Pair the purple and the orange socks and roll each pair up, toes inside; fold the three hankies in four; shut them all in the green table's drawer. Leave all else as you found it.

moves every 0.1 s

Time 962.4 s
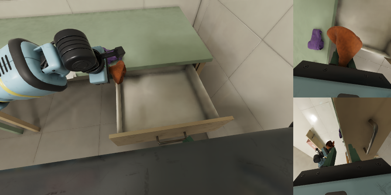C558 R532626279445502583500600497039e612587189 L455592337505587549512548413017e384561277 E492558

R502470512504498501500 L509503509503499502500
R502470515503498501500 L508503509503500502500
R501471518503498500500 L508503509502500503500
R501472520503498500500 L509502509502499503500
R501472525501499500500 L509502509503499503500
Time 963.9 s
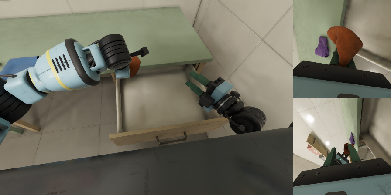C558 R532587328442512580502599487039e587615217 L468596350493582557511558419017e402562286 E492558

R499488532495500499500 L504501504502499501500
R499492520496500500500
L500500501
hold
L500499500
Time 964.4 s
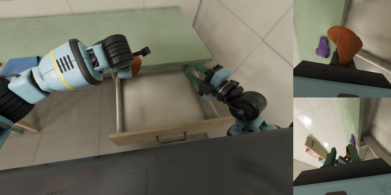C558 R532584335442515580502598483039e585617231 L468597351492581558512559420017e404562287 E492558

hold
hold
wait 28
R499499500
R497497500500499502500
R494494499501497504500
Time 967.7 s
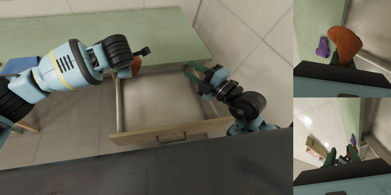C558 R531583335441515579501598483039e585617231 L469597351492581558512559420017e404562287 E492558

R491491498501496506500
R489488498500495507500e504498507
R487485497500494509500e506497509
R485483496500493511500e506497510
R483480495500491513500e505498511
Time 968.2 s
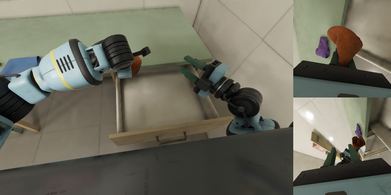C558 R524577333432505573488598482039e587616234 L469597351492581558512559420017e404562287 E492558

R483476494499490515500e506497513
R483475493498490516500e507496514
R483473492497489517500e508495515
R484472491496488518500e508494516
R486470491495487520500e508493517
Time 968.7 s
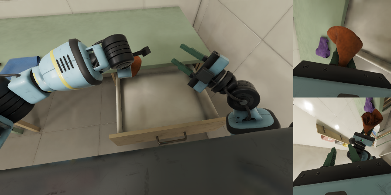C558 R515563330421485560463589473039e590614242 L469597351492581558512559420017e404562287 E492558

R488470492493486521500e508493517
R491469492491486521500e509491519
R493469494489486521500e509490519
R495471496488486521500e509490519
R498472499486486521500e509489519
